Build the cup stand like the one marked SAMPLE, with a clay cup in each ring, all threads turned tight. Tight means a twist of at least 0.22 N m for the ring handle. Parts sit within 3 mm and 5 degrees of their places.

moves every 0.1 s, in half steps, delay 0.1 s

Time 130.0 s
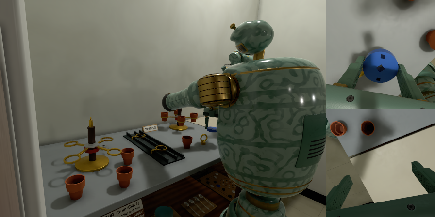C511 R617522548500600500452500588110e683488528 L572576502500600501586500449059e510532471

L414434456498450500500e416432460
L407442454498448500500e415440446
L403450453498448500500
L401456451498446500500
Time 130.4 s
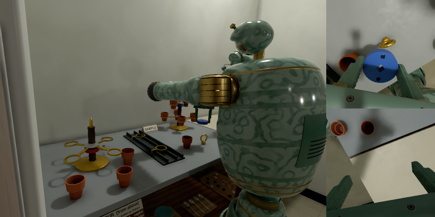C511 R617522548500600500452500588110e683488528 L554563493500600501599500483059e492518463

L399460451498444500500
L399466451498444500500
L399472451498444500500
L397476449498444500500
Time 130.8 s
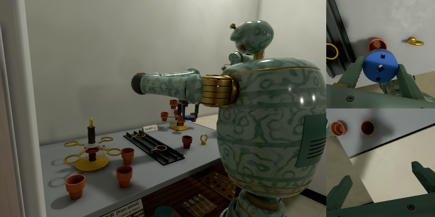C511 R617522548500600500452500588110e683488528 L531555482501600501596499527059e473507439

L397480447498444502500
L397480447498442502500
L395480450500442500500
L395480449500444500500
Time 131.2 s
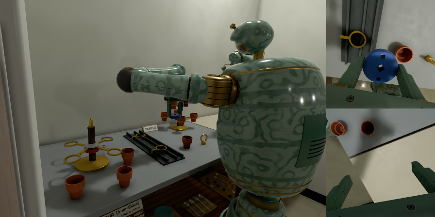C511 R617522548500600500452500588110e683488528 L510551472501600501578499563059e465504415

L395480448498442500500
L397480449498442502500
L395482450500444502500
L395484449500446500500
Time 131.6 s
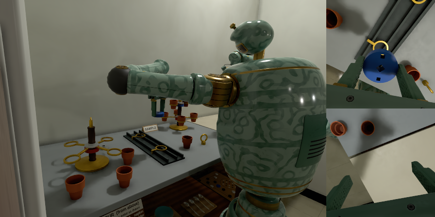C511 R617522548500600500452500588110e683488528 L491548463500600501551499586059e464503399

L393484448500444500500
L393484448498446500500
L395486450498448502500
L395488449500450502500
